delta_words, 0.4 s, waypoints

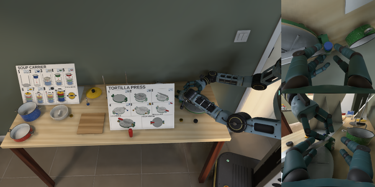R 311 1003 1002, -85 18 -50, -51 0 86, 63, tips 19 -40 131, 19 39 132, -19 40 131, -19 -40 131. L 254 1004 953, -5 74 67, -91 -31 27, 27, tips 18 22 131, 19 -22 131, -19 -21 131, -19 22 131. Base. Camera 1080, -3 71 70, 100 4 0

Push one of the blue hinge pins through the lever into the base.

R right 0 open 1t500500500i500500500m500500501r500500500 L right 1 down 1 away 2 cw 2 open 1t500501501i500500500m500495501r500500500 B500500500
